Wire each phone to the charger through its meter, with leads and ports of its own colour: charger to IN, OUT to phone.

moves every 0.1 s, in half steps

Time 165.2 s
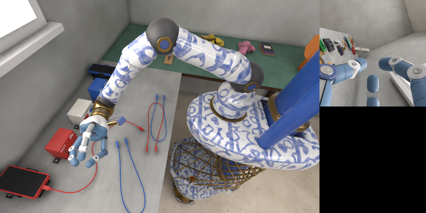C550 R456599291508487401426433503022t500482647i516509647m484510647e503547357

R562588613569440542500
R553576630566442533500e505494488
R544560641564446525500e504494486
R534542644559452518500e505492488
R525524641554456513500
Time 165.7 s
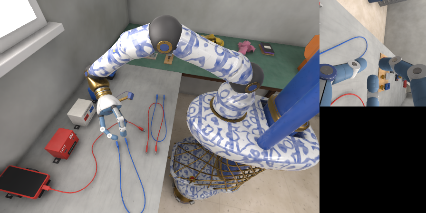C550 R470619326548546425461435435022t500482647i516509647m484510647e505544355

R519508630550462506500
R514498613543470504500
R512490590534476501500
R509490566525482499500
R504492541516490499500
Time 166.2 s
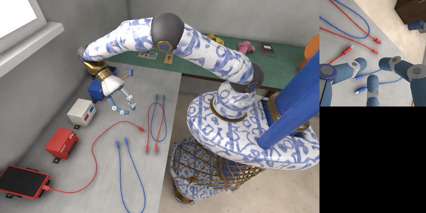C550 R474620352560567457481459411022t500482647i516509647m484510647e506543355

R501496516508496500500
hold
hold
hold
R502514499t500499500i501500500m499500500
